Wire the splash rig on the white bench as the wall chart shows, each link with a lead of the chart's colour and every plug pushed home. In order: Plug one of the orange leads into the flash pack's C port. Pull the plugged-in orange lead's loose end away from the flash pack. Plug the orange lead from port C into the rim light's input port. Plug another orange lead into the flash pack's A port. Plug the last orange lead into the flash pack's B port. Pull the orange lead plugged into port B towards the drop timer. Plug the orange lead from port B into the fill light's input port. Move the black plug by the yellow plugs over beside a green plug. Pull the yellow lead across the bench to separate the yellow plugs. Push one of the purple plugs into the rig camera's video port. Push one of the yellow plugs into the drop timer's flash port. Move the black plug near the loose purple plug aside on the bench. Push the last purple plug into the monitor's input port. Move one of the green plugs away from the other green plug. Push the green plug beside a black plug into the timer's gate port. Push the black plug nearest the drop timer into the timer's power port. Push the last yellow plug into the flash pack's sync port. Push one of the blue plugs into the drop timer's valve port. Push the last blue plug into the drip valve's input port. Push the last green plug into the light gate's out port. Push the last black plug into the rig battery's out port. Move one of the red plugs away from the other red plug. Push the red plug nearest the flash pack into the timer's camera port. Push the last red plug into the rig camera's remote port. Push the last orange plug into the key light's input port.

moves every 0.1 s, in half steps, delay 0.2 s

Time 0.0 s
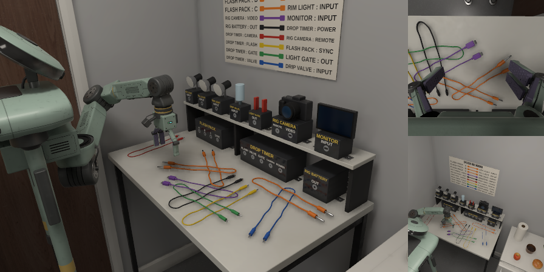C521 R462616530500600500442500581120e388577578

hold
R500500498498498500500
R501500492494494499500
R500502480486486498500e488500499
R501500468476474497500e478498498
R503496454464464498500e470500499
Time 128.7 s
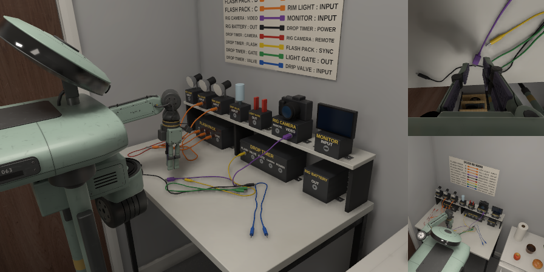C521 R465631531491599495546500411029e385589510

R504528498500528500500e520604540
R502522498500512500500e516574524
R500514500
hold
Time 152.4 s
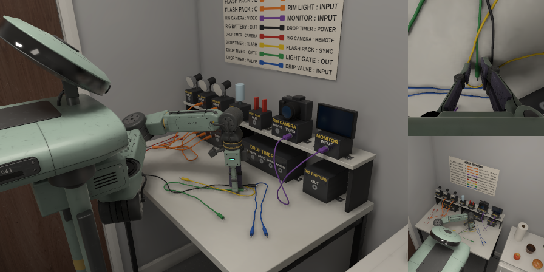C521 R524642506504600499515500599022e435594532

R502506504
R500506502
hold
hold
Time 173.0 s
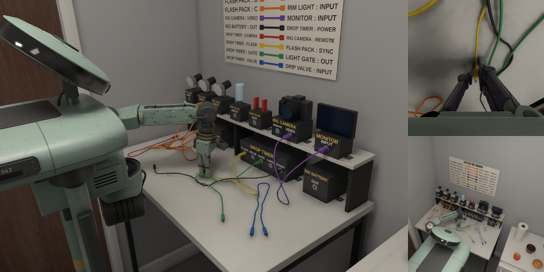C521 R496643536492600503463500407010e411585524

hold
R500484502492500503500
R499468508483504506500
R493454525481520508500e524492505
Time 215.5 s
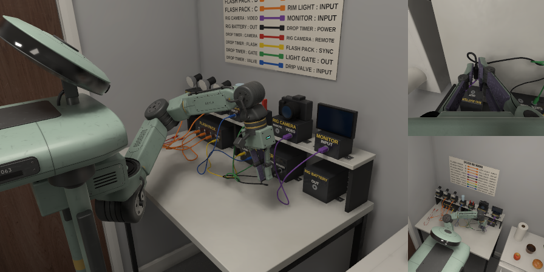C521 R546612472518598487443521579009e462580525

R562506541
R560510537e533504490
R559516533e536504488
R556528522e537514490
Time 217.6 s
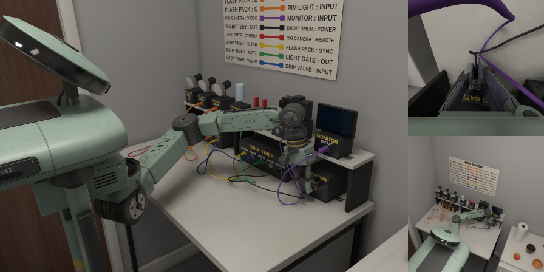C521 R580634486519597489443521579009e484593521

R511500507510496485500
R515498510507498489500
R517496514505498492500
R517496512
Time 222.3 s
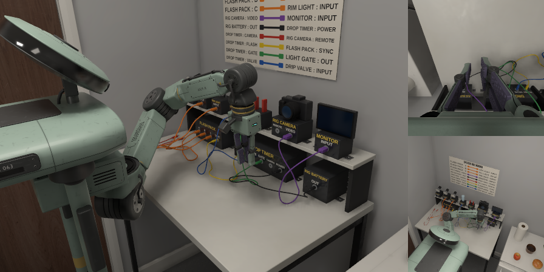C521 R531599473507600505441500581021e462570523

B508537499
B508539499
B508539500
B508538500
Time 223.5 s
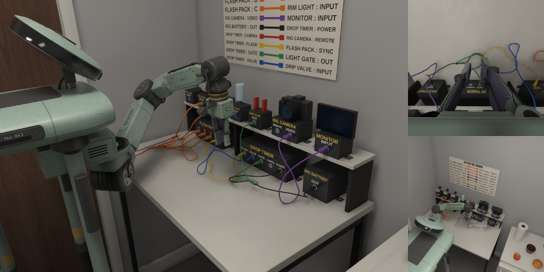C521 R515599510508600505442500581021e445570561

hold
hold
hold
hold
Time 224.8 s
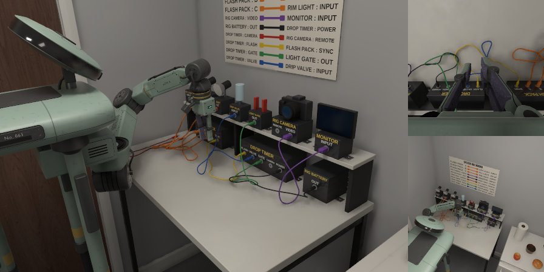C521 R499605538508600504443501583021e418580569

R436522608502502500500e414510481
R438522608502504502500e424506478
R438524608502504502500e438514481
R436524608e444504478
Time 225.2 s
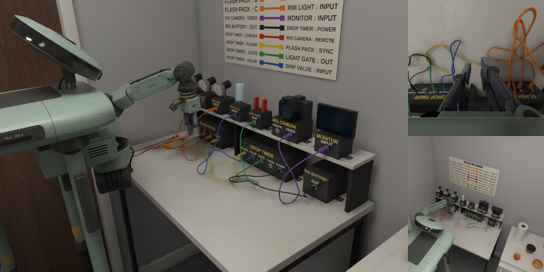C521 R485610562508600504446501584021e396584566

R436522612502502500500e454508481
R438522610502504500500e471520493
R442528608e481510494
R446532609502502502500e489496493
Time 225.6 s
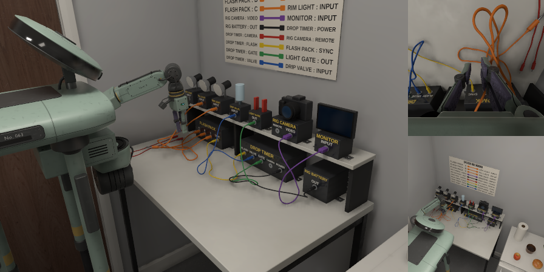C521 R470615586508600504448501585021e384586562

R452536611502502502500e502508504
R466548611502504500500e516526518
R481560605e527534525
R502558579502502500500e532530524
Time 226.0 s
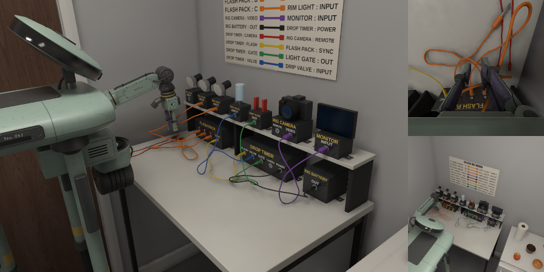C521 R458622610507600503450501587021e381588561

R517550550
R521536528
R519526514
R513512505502502500500
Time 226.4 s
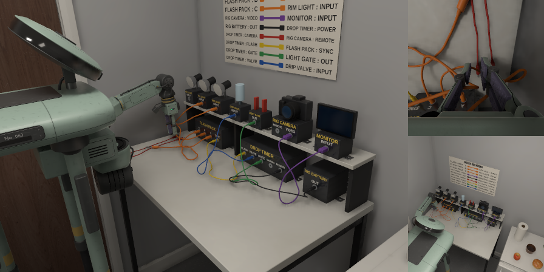C521 R456634628507600503452501588021e388595566

R508506503
hold
hold
hold
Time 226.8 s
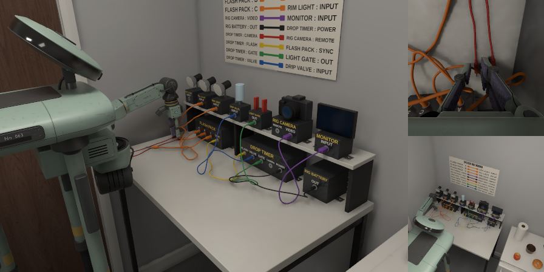C521 R459638630507600503453500588021e390597568

R492498495500494500500
R483496488500488500500
R472498481
R466502476e462498482
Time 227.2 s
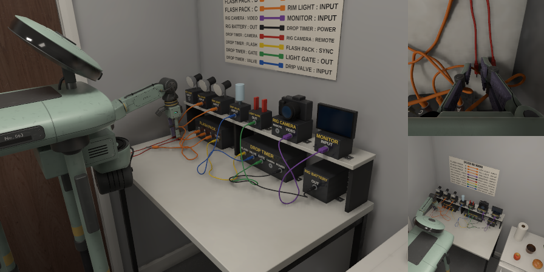C521 R458638629507600504450500586021e390597568

R463508474e458500479
R464512476
R474516483
R485518490
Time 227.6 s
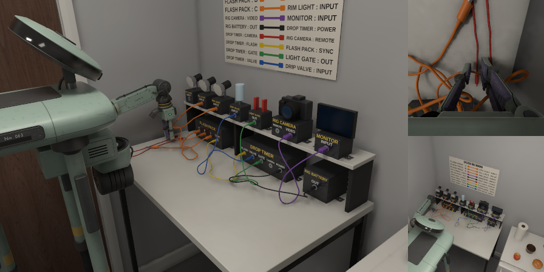C521 R451639624507600504448500585021e381597564

R494516495
R498512498
R500508500
R500504500
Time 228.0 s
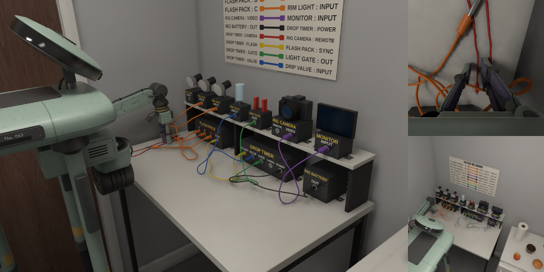C521 R448642622507600504448500585021e377599562

hold
hold
R508500505
R517500512
R526502517
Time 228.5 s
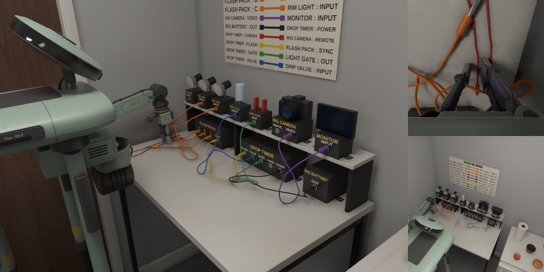C521 R448643622507600504448500585021e376600562

R532502522e534494518
R532502524e534492516
R530500521
R526498517502500500500
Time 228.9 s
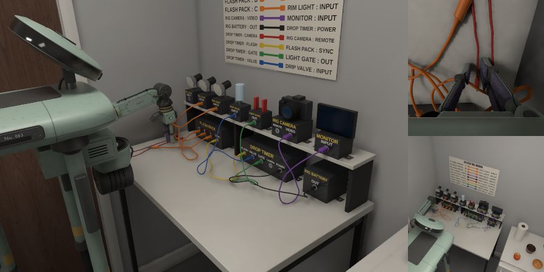C521 R453643626507600504448501585021e382600565

R519498512
R511500507
R506502505
hold
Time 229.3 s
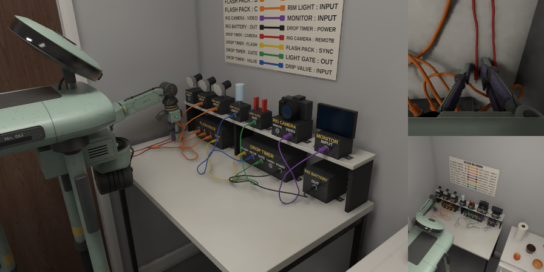C521 R458643630507600504448500585021e388599568

hold
hold
R500500500500500500490
R502502502500498500490
R502502502500498500490
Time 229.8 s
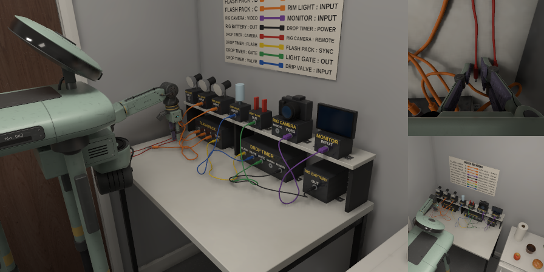C521 R459643630507600504448500585021e389599568

R500502500500500500492
R500500500500500500495
R500500500500500500495
R500500500500500500495
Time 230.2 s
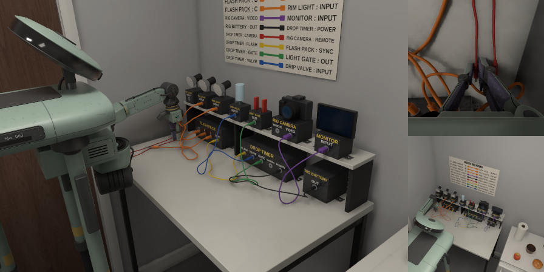C521 R459643630507600504447500585010e389599568

hold
hold
R496488498
R490472495500502500500
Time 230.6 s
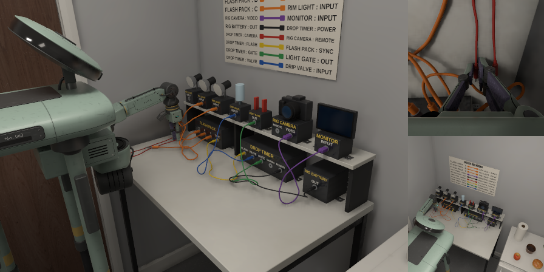C521 R459643630507600504447500585010e389600568

R485454492500508500500
R479440488500514502500e491468489
R472428483500518502500e488460485
R464418480500522500500e484462482
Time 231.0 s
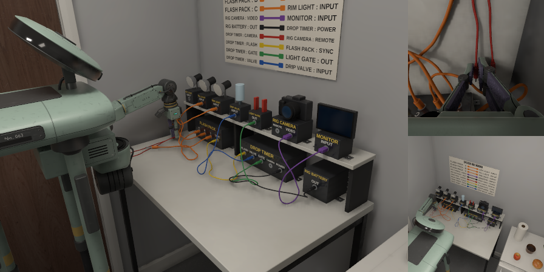C521 R457638629507600504450500586009e388597567

R456416475498522500500e480466480
R455420473498522500500e478466478
R449424468500524502500e473468473
R444428464500524502500e469472470
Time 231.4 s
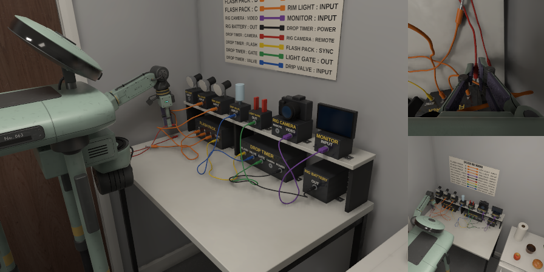C521 R450621625508600503463500593009e384589563

R442434458498524500500e465476468
R443440450498524500500e462476464
R457450435498524500500e458474457
R477462419498522502500e460480457
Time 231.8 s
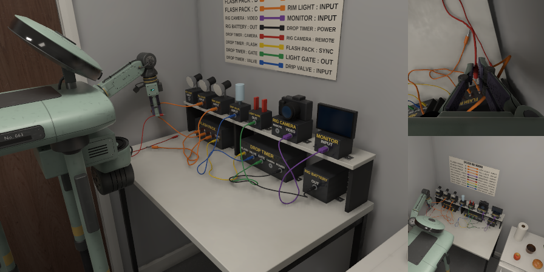C521 R438605617508600502481499598009e377583556

R498476409498522502500e465492466
R514490407498524500500e471500475
R528500407498524500500e478504482
R538508410498522500500e487500487
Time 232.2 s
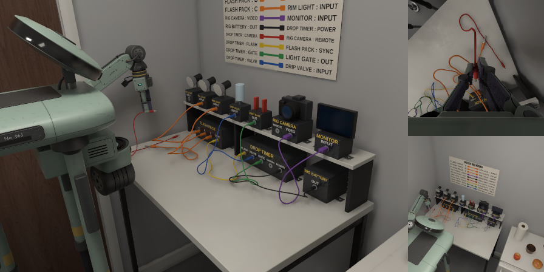C521 R432596600508600501498499600009e368579547

R544514412498524500500e491492487
R544520412496524500500e493496491
R543528416496522500500e498506502
R543538418498524500500e499514508
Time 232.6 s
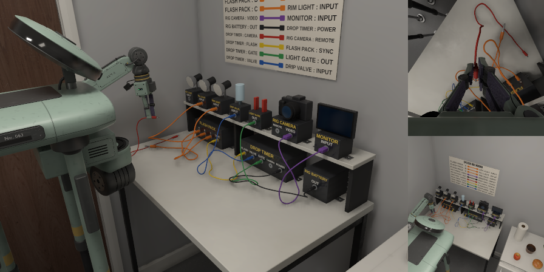C521 R439597580507600500517499599009e364578543

R543548422498524500500e499516510
R538558428498522498500e502522514
R533568437498524498500e502530518
R530576447498524500500e504534523
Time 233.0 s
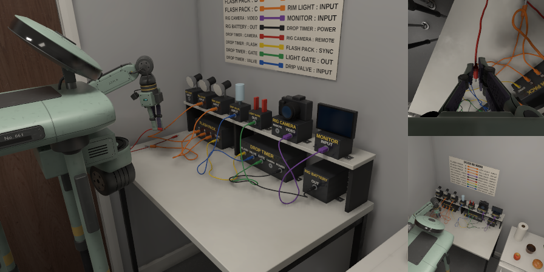C521 R448605562506600498534499594009e364580544

R527584453498524500500e503538525
R525588458498522498500e505542525
R518588466498522498500e506546523
R515586469500522500500e506544523
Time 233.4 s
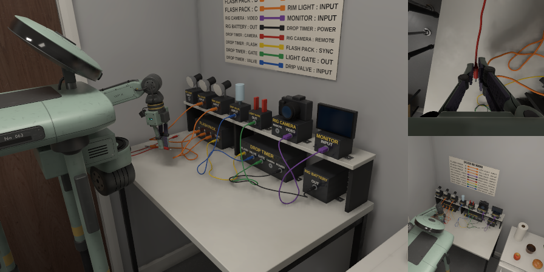C521 R455621550506600497550500586009e365586548

R510564479500516500500e502530514
R505542489500510498500e499522506
R500526496e500516502
R500516498500502500500
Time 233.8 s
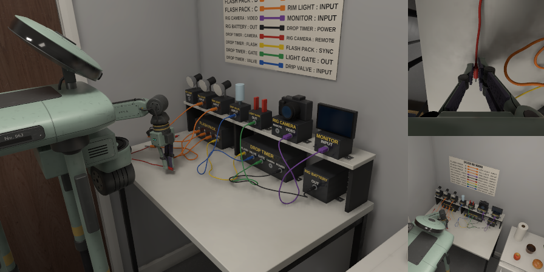C521 R458639544506600495563500578009e366595553

R500508498
hold
hold
hold
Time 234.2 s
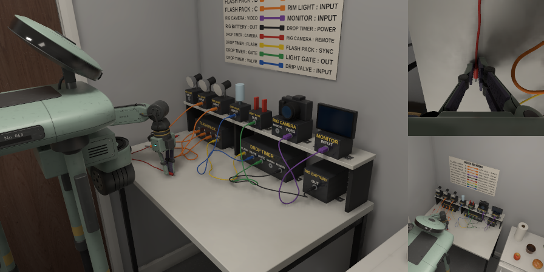C521 R458643543506600495565500576009e366597554

R500500502500500500512
hold
hold
hold
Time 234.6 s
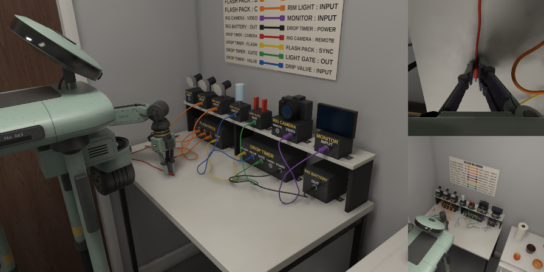C521 R458643543506600495565500576010e366597554

hold
hold
hold
hold
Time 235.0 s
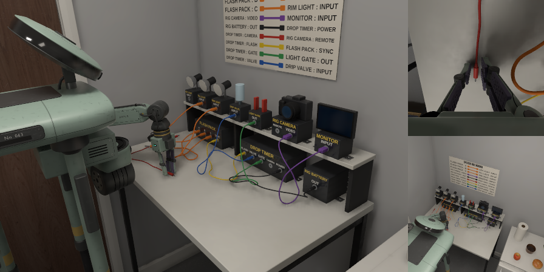C521 R458643543506600495565500576022e366597554

R500484500
R498466502
R497442506500498500500
R497422512500492500500e503462490
R491408525500482500500e500452482
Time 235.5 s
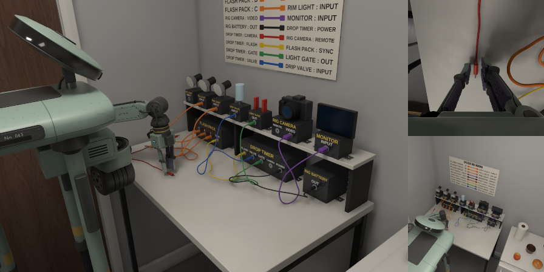C521 R458638543506600495565500576022e366596553

R484400540500472500500e497446474
R475402560500466500500e493450471
R470416573500462502500e495460475
R464432587500462502500e496470479
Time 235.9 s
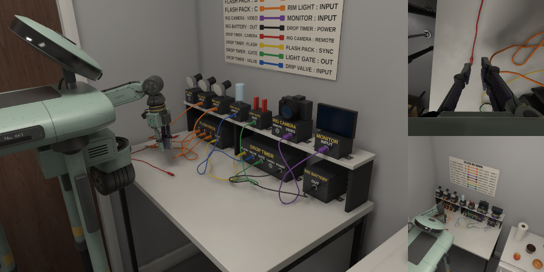C521 R456617550507600496552499586022e366587550

R459444598500462500500e496476481
R457460602500462500500e497482488
R454470606502460500500e504494500
R454478612502460502500
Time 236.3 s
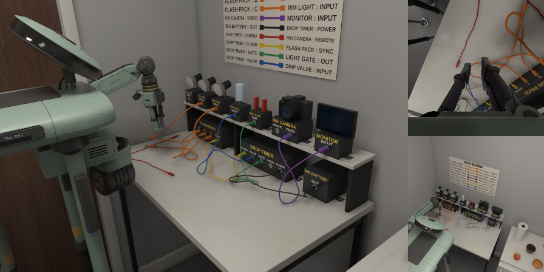C521 R448603569508600497526500597022e365580545

R457484614502460502500
R464490613502462500500
R469496615502462500500
R483506619502462502500
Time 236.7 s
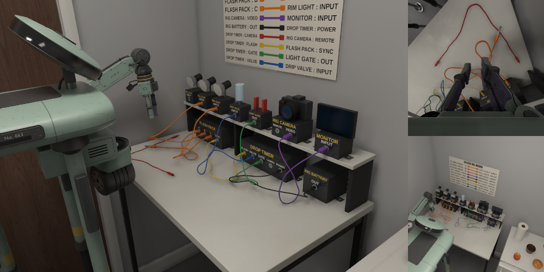C521 R438598593508600499497501600022e367579547

R500518615504462502500
R525536605504460502500
R546552594502460500500e564502539
R558570577502462500500e557506532
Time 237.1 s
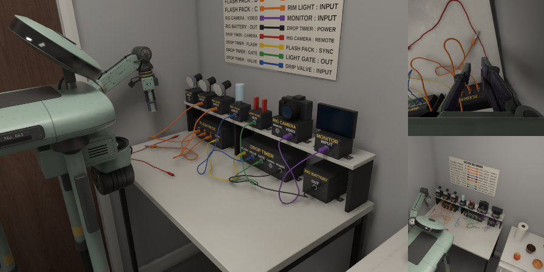C521 R436600618508600501469501595022e377579554

R556582562504462502500
R547598547504462500500
R535606534504466500500e508544521
R520594520502478500500e497538512
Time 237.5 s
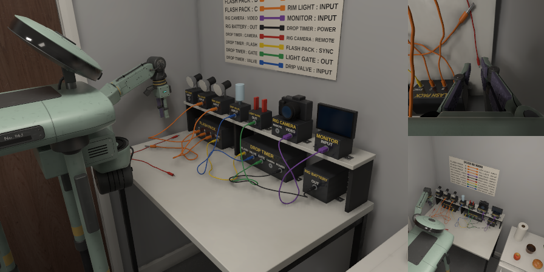C521 R448616634506600503443501582022e390582563

R511576509502490500500e493530507
R504552502502496500500e490524503
R502532500
R500518500
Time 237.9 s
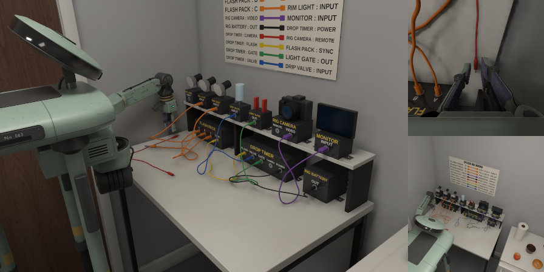C521 R452635637505600505432500573022e391590567

hold
R500504500
hold
hold
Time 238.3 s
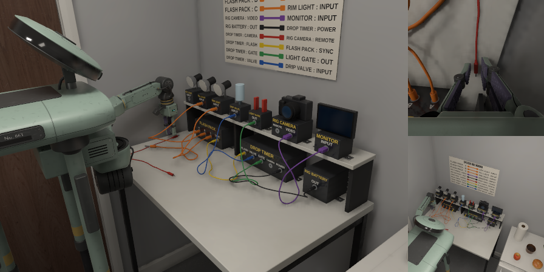C521 R452638637505600505432500573022e390593567

hold
R500506500
R500512500
R498516502
R498516502
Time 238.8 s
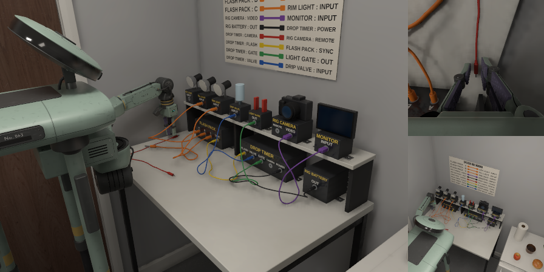C521 R452639637506600505432500573022e390593567

R500516500
R500516500500500500478
R500510500
R500504500
